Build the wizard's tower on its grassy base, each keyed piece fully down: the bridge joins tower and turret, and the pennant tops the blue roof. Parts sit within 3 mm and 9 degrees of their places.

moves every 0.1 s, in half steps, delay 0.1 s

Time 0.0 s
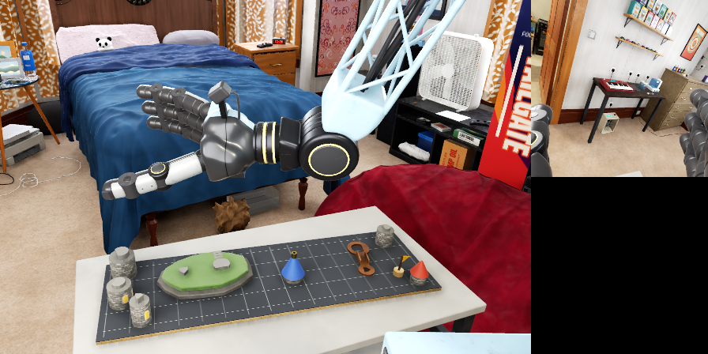C527 R450565403401506511508469595152t500408676i530590678m500590678r470590678e567461359

hold
Ri500503499r500503499
Ri500513494r500513494
Ri500520490r500520490
Ri500527483r500527483
Ri500521485r500521485
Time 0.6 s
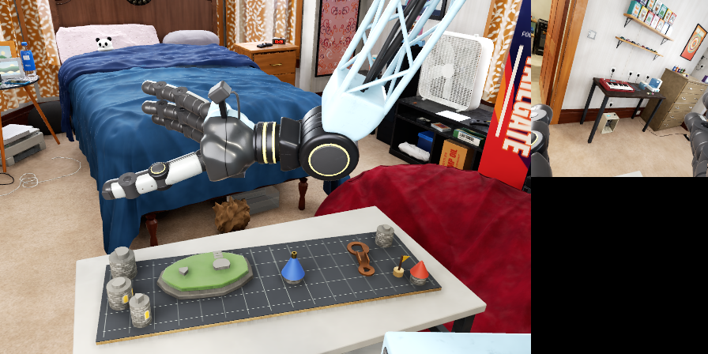C527 R450565403401506511508469595152t500408676i530606671m500590678r470606671e567461359

Ri500513489r500513489
Ri500507494r500507494
hold
hold
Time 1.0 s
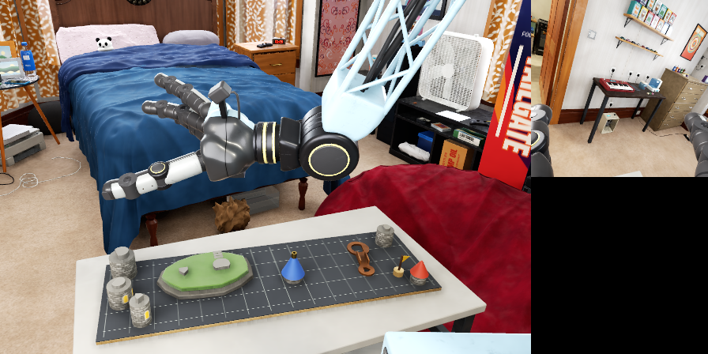C527 R450565403401506511508469595152t500407676i530624657m500590678r470624657e567461359

R496498507499504498500t500504500m500497500
R490498517498512494500t500507500m500493500
R480500532497520488500t500510500m500490500
R471500545494528485500t500510499m500490499
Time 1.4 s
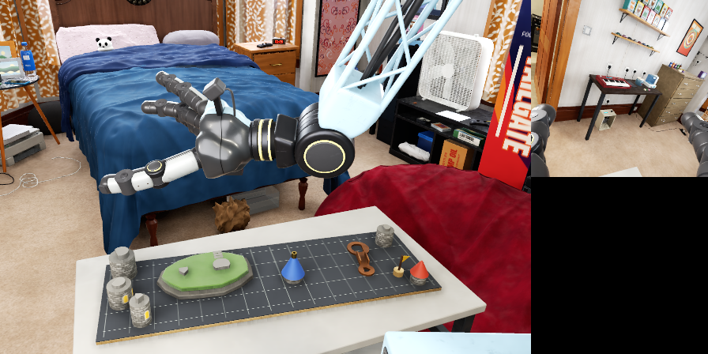C527 R449565405402509516512470594148t500413676i530625657m500584679r470625657e567461358

R465504553491534482500t500509499m500490499
R465508553488536480500t500508500m500490500
R463512554487536483500t500507500m500490500
R461520554483536484500t500506500m500490500
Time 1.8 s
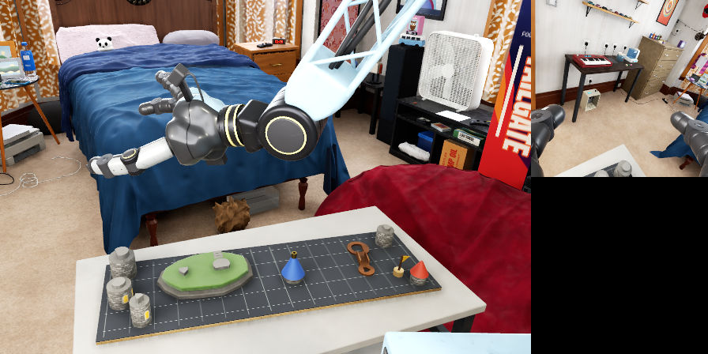C527 R442566417409522536530474592124t500424676i530625657m500571678r470625657e566460354

R457530553481534484500t500507500m500489500
R454536550479534485500t500507500m500489500
R450546551478534487500t500508499m500489500
R445556550476534490500t500509500m500489500
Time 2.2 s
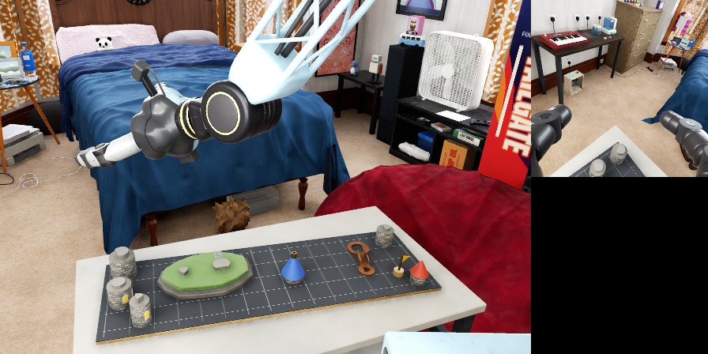C527 R433573429423537552549483585103t500431676i530625657m500558678r470625657e558462355

R441566551478534494500t500509500m500495500
R439574550481534497500t500509500m500495500e393550502
R441582549484534500500t500509500e386560500
R445586548486534502500t500509500e385566496
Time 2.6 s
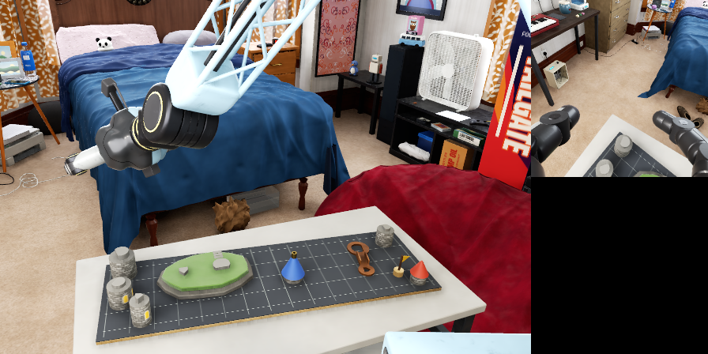C527 R421587440437548562568494573085t500441676i530625657m500550678r470625657e539471358

R451588547488536503500t500499500i500499501m500496500r500499501e384574494
R454592546492538502500t500507499i500495504m500484498r500495504e385582490
R462594542496540499500t500502500i500500501m500500501r500500501
R469592539499540498500t500504500i500501499m500504501r500501499
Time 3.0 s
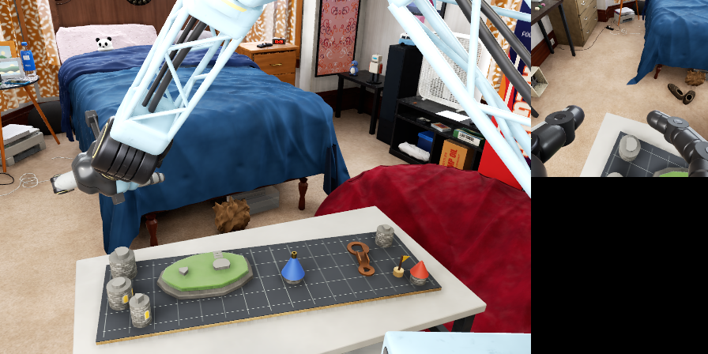C527 R412606451454553571584501554069t500447676i530622659m500540677r470622659e516485358

R480586532501538496500t500502500m500508501
R487584528500540494500
R496582522499540490500
R502580514499538488500
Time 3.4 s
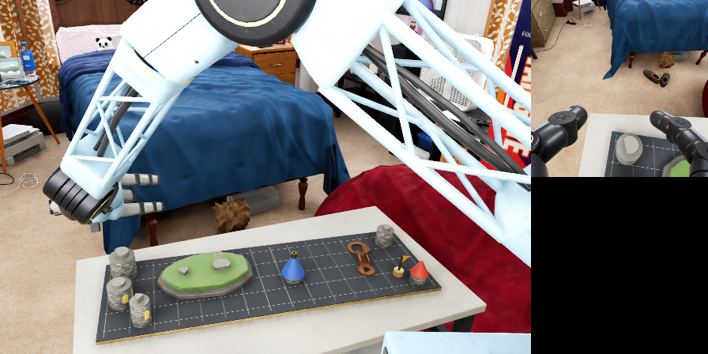C527 R408624458477555580596499528074t500450676i530624657m500547678r470624657e498504357

R508574508498538486500
R515568502498536484500
R515558496497532482500
R512542492498524486500
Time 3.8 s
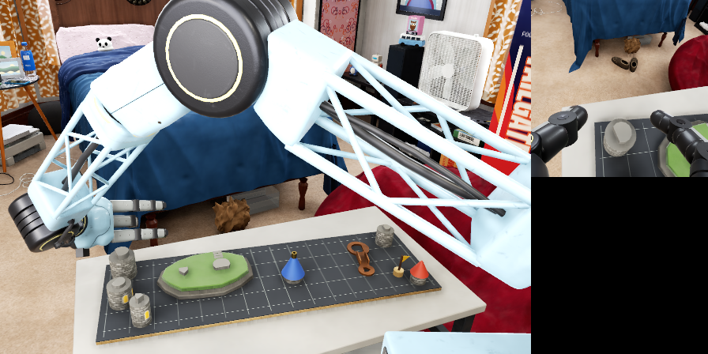C527 R411639459505558582599488502074t500450676i530624657m500548678r470624657e488522363

R509526495497516490500
hold
R502500501
hold
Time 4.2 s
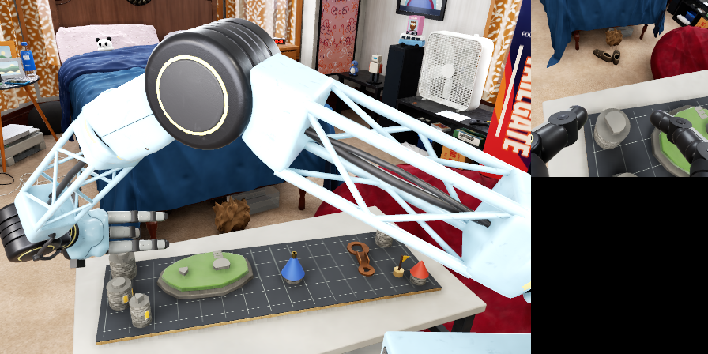C527 R413644458516558580598482493074t500450676i530624657m500548678r470624657e484532366

hold
R504516507
R506532515
R507550519e488536503
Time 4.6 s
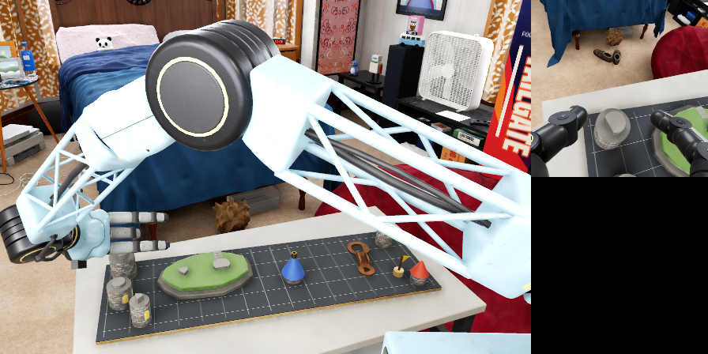C527 R413646459516558580598483493074t500450676i530624657m500548678r470624657e484533366

R505556517e486542502
R502558508e486542504
R504558505
R502546501
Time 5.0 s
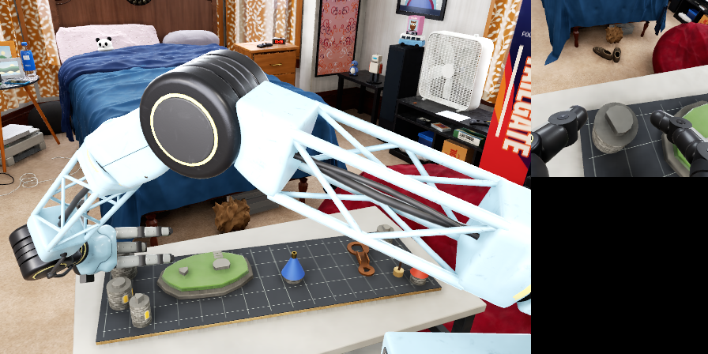C527 R414658462516558580598482493074t500450676i530624657m500548678r470624657e482541367

R500528500502498501500
R500512500
R502504499500500500500
hold
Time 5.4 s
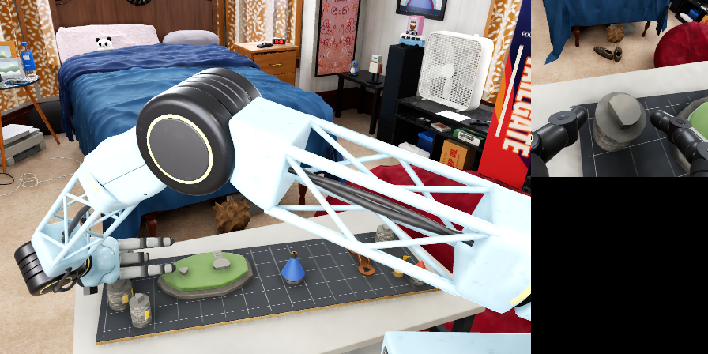C527 R414664462515557580598483493074t500450676i530624657m500548678r470624657e480546367

hold
Rt500502500m500498500
Rt500505500m500495500
Rt500509500m500491500
Rt500511500m500489500
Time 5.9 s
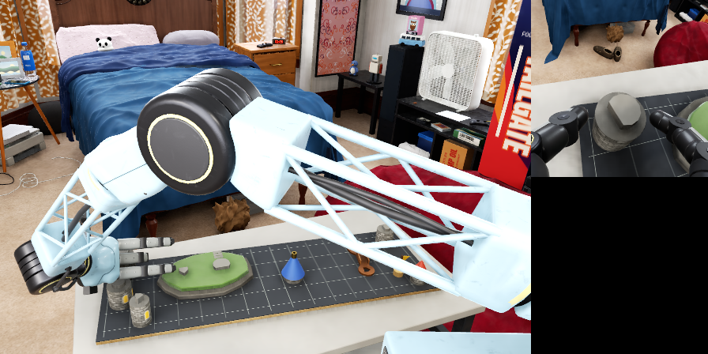C527 R414664462516558580598483493071t500451676i530624657m500546678r470624657e480546368

Rt500501500m500498499
Rt500504500i500498502m500493499r500498502
Rt500507499i500494505m500489498r500494505
Rt500510498i500493506m500486497r500493506
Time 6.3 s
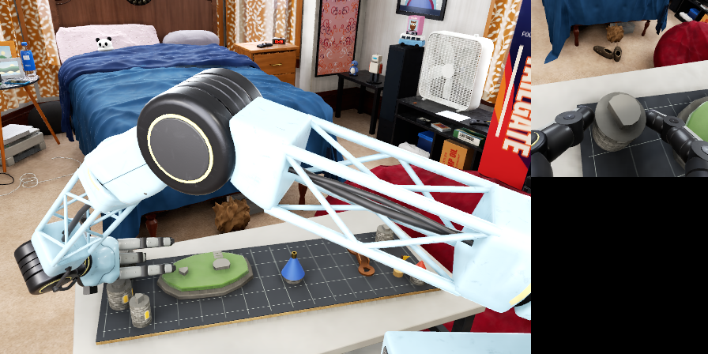C527 R414664462516558580598483493058t500458676i530624657m500539678r470624657e480546368

R500496500i500492506r500492506
R502482499t500510498i500492506m500486497r500492506
R506468500500496500500i500492506r500492506
R525456501500484500500i500492505r500492505
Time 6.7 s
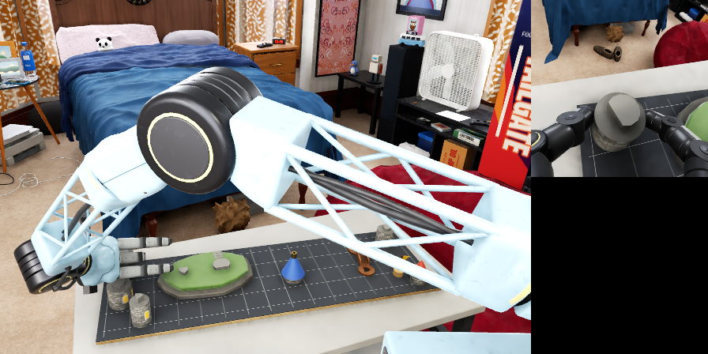C527 R414663462516558580598483493054t500459676i530615665m500536678r470615665e481545368

R546454502500474500500i500492505r500492505
R560458500500466500500i500492505r500492505
R566470500500464500500i500492505r500492505e530412465
R560482500500468500500i500492504r500492504e519436455
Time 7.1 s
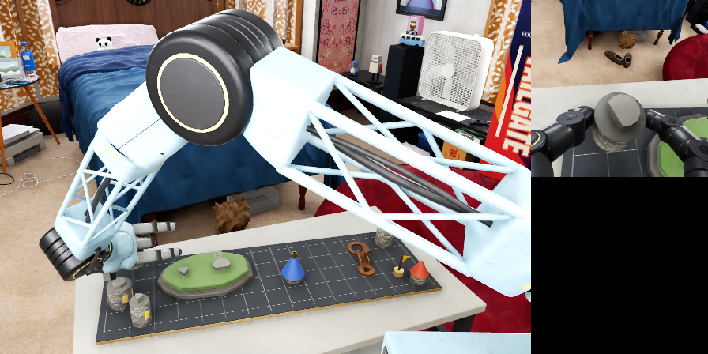C527 R421654462502557582598483510054t500459676i530605671m500536678r470605671e486528364

R552488500498472501500e513454463
R546490502498476501500
R547492504499478498500i500497501r500497501
R544494502499478498500
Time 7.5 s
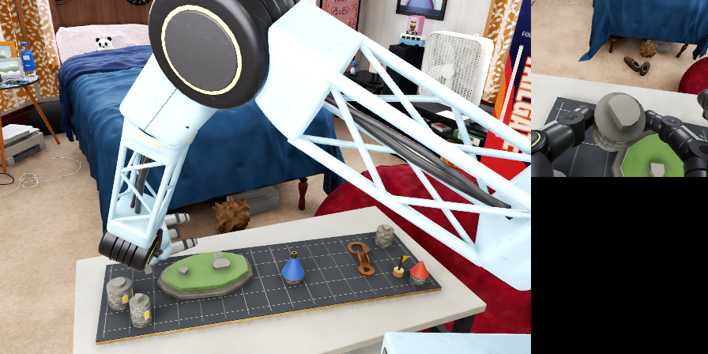C527 R432651462483558580593483531054t500459676i530597675m500536678r470597675e490517358

R542494501500476500500e545462552
R545494504500474500500
R549494505500472500500
R549494503500470500500
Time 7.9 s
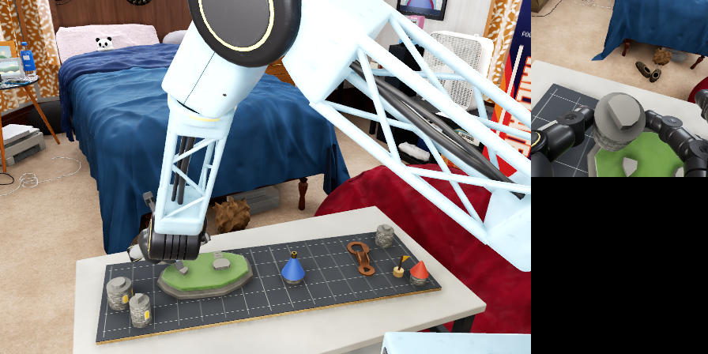C527 R441650463470558576587482547054t500459676i530595676m500536678r470595676e498509366

R553496504498468501500
R555496506498466501500
R560496506499464502500
R560498506501462502500e587484584
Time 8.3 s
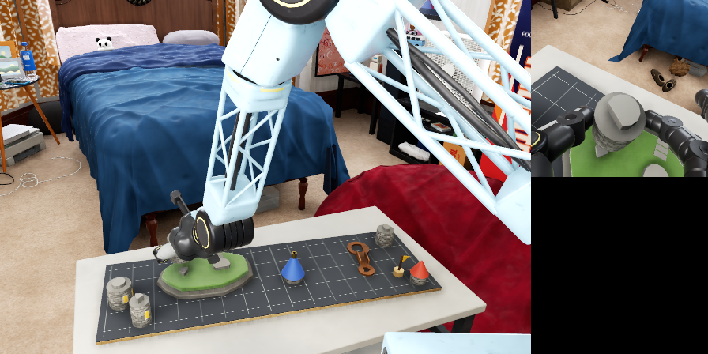C527 R452649463455558568574482565054t500459676i530595676m500536678r470595676e513502382

R560500508501462502500e586490580
R558500509499462502500e590494579
R560502508499462502500
R563506510498460501500
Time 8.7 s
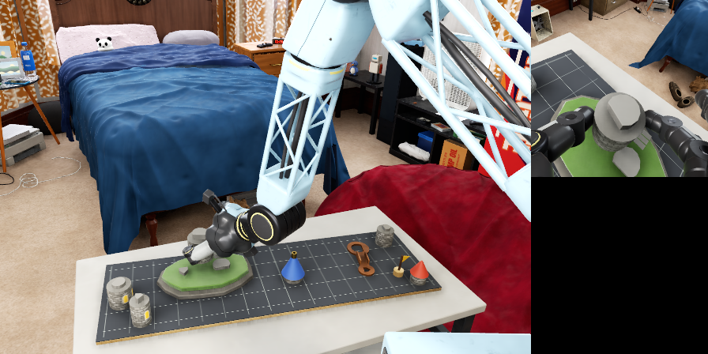C527 R463650463439558554555482582054t500459676i530595676m500536678r470595676e530500397

R552510507498466501500
R538512508501476502500
R518510504501486502500
R507504502
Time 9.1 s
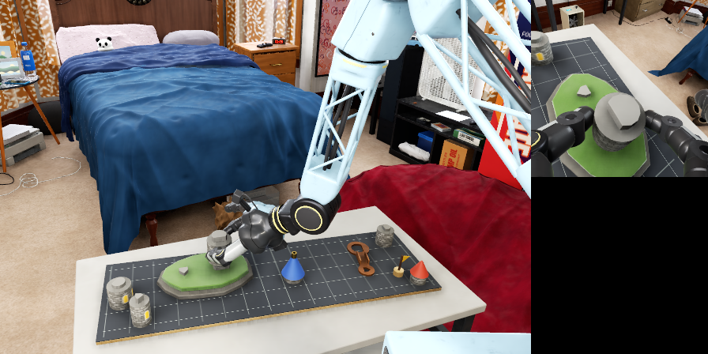C527 R474652464428558539535482592054t500459676i530595676m500536678r470595676e545501409

hold
hold
hold
R498504501498500501500
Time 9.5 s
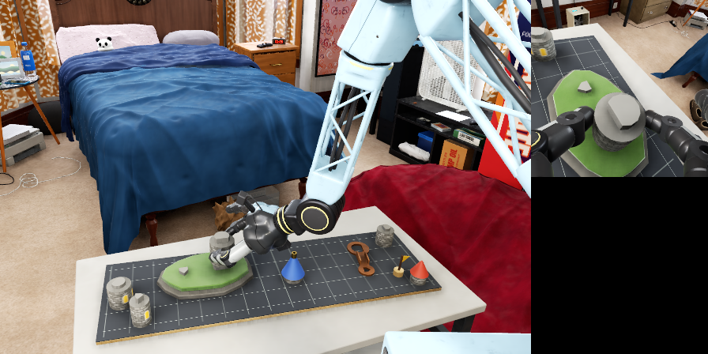C527 R475652464427558537533482593054t500459676i530595676m500536678r470595676e547502411

R496508499
R498510499499498502500
R498510499
R502510501500500500500
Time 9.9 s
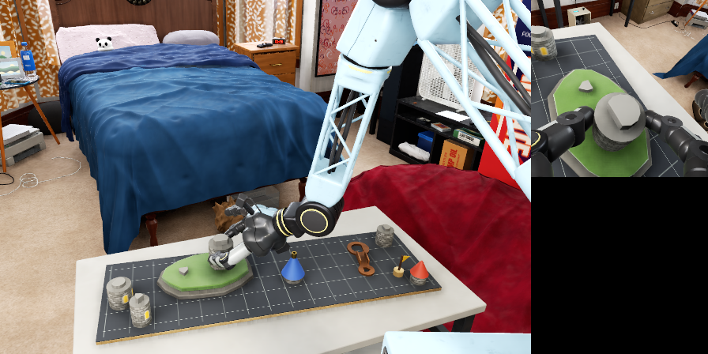C527 R474654464426557535532484593054t500459676i530595676m500536678r470595676e547504412

R500512500
R500512500
R500512500
R502506499
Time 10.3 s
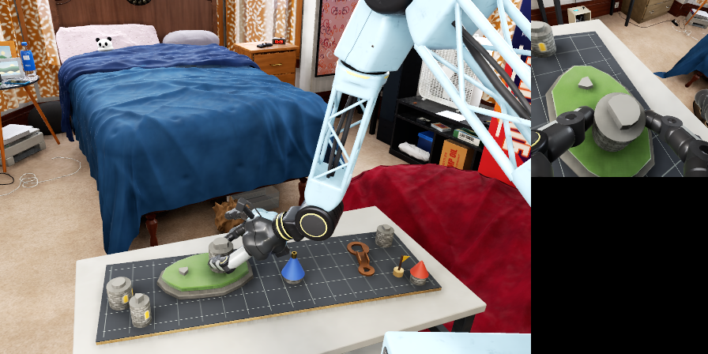C527 R474657464426558536532484593054t500459676i530595676m500536678r470595676e546506414

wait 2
Rt500507499m500490498
R500500500t500502500m500497500
R500498500t500499500m500501500
hold
R500496500t500499500
R502494499t500499500m500501500e494496493
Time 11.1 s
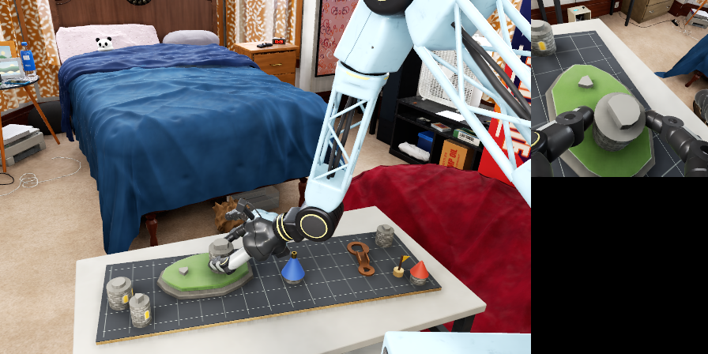C527 R475657464426558536532483593057t500458676i530595676m500538678r470595676e546506414

R508488498t500497500m500503500e500490492
R511482493500502500500t500493500i500510495m500507500r500510495
R503468481498516501500t500495500i500517491r500517491
R491458465498528501500t500497500i500517490r500517490
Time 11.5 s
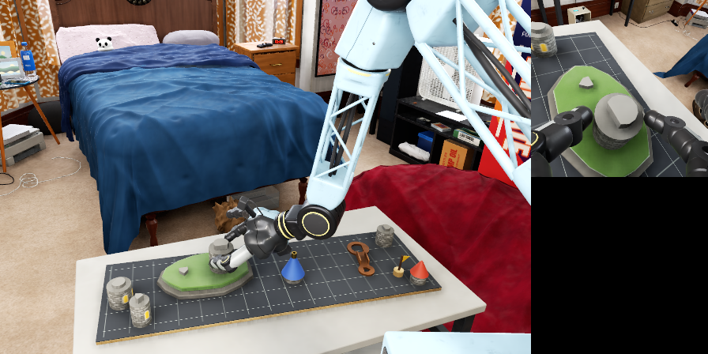C527 R476655464427558536533483593063t500455676i530597675m500541678r470597675e546504413

R476462457498536501500i500516489m500502500r500516489
R470474458496540501500i500513490r500513490
R466484459496540499500i500510493r500510493
R464488458498540499500i500506495r500506495
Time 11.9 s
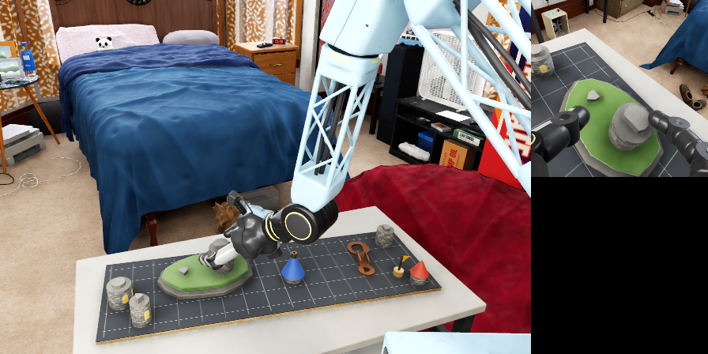C527 R472648456436558550553486583069t500452676i530618662m500545678r470618662e538496400

R462490459498540501500e419490410
R460490461498540501500i500501499r500501499
R461492463498540501500i500501499r500501499
R461492463498540501500
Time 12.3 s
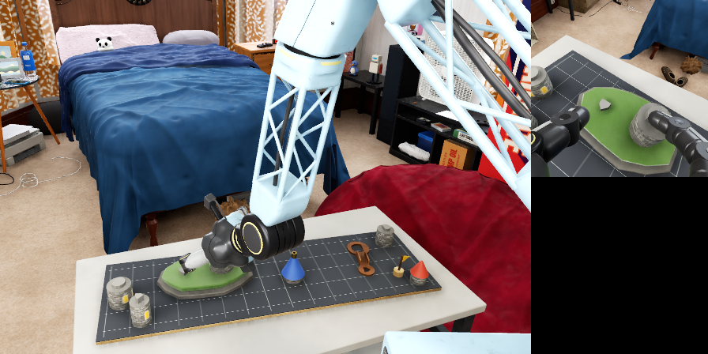C527 R465645449451559564574489566070t500452676i530624657m500545678r470624657e523493383

R463496462498540501500
R461496463498538501500
R461496465499538502500
R459496465499538502500
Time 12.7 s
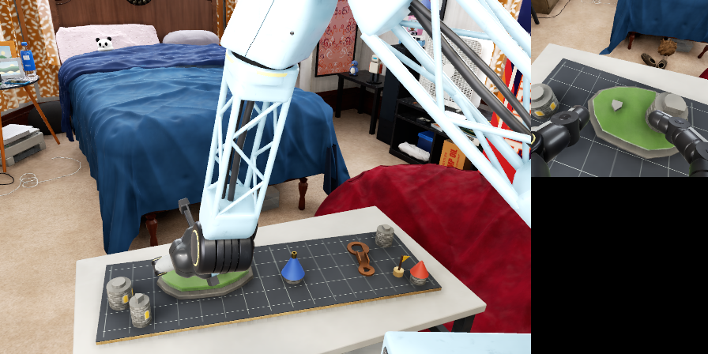C527 R457644442469560574589492544070t500452676i530624657m500545678r470624657e511494367

R459498465499538502500e464520458
R457500464499540502500e465526472
R458502466499540502500
R455500465499540502500
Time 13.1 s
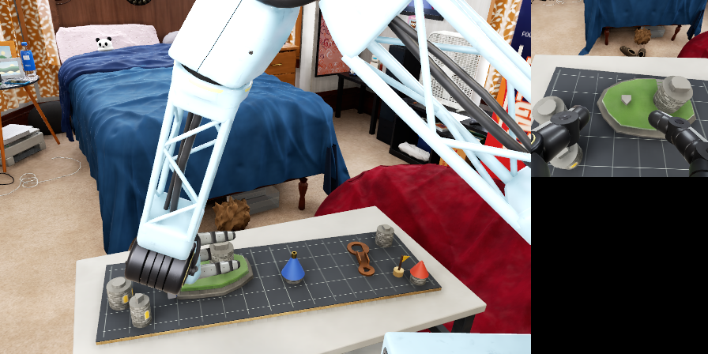C527 R449644435489561579598495518070t500452676i530624657m500545678r470624657e503498358

R457502464499540502500
R456502467499540504500
R456506468499540504500
R459508470499538504500
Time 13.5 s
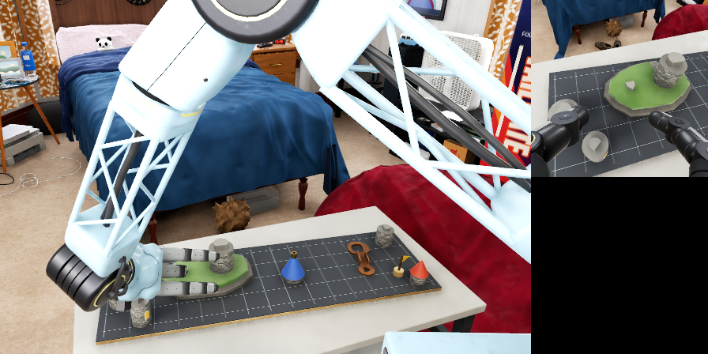C527 R440644428510562578599497489070t500452676i530624657m500545678r470624657e496506356

R462510473501534502500
R472514481501528502500
R482514488501518502500
R493508498
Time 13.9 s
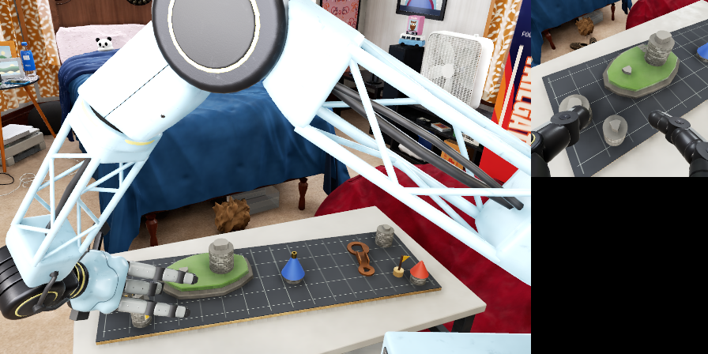C527 R433646422528562573593499465070t500452676i530624657m500545678r470624657e489517356

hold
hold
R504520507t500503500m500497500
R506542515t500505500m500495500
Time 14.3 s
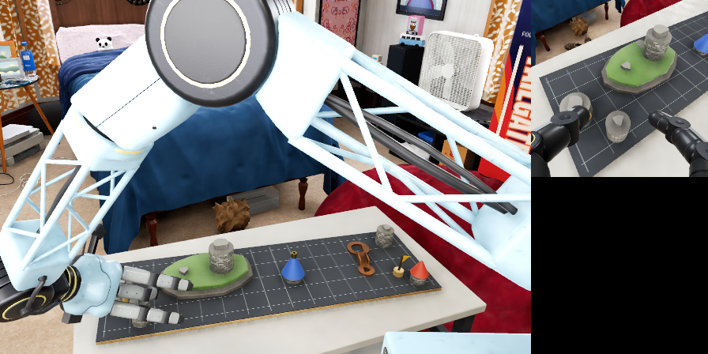C527 R432647422530562572592500462070t500452676i530624657m500545678r470624657e488519356

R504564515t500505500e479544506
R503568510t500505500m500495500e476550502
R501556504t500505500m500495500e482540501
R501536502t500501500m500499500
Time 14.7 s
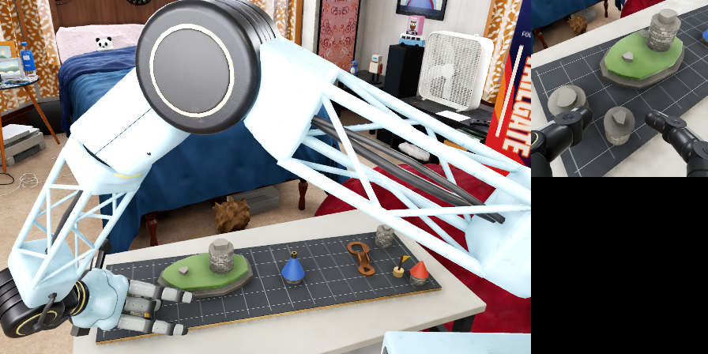C527 R433659424530562572592500461060t500457676i530624657m500540678r470624657e484527358

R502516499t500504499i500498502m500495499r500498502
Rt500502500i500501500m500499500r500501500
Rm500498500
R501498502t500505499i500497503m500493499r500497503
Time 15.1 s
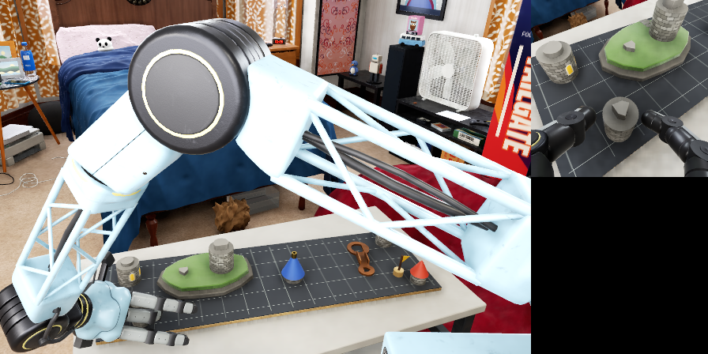C527 R433664424530562572592500462052t500460676i530624657m500536678r470624657e482530358

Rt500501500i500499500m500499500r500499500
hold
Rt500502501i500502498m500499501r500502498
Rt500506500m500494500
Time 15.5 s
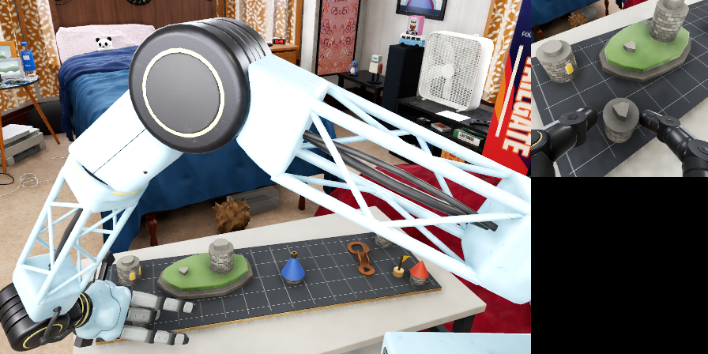C527 R433664425530562572592500462048t500462675i530623658m500534677r470623658e483530358

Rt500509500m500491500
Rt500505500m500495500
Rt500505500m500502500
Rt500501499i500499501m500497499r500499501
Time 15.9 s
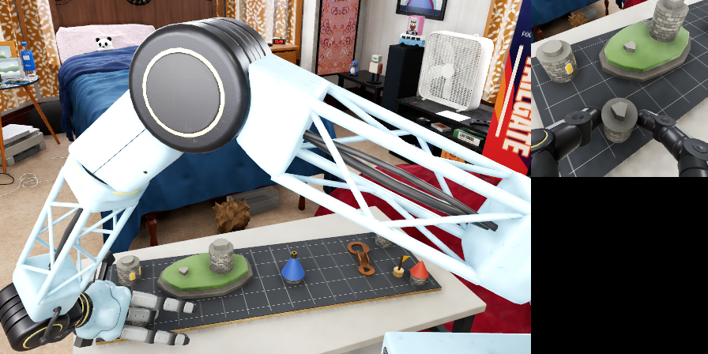C527 R433664425530562572592500462037t500468676i530625657m500529678r470625657e483530358

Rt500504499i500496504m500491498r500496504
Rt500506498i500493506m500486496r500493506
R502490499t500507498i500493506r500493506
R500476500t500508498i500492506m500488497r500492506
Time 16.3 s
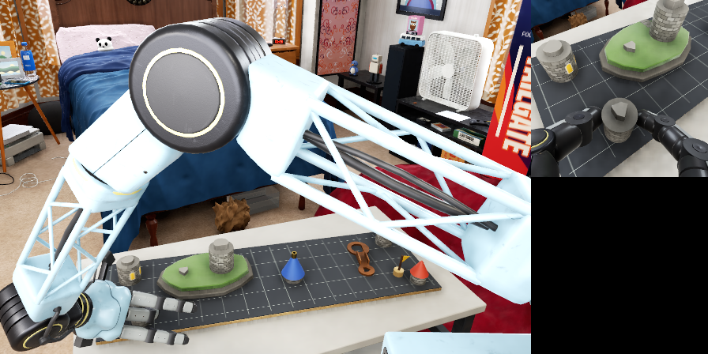C527 R433664425530562572592500462035t500469676i530622660m500528678r470622660e483530358

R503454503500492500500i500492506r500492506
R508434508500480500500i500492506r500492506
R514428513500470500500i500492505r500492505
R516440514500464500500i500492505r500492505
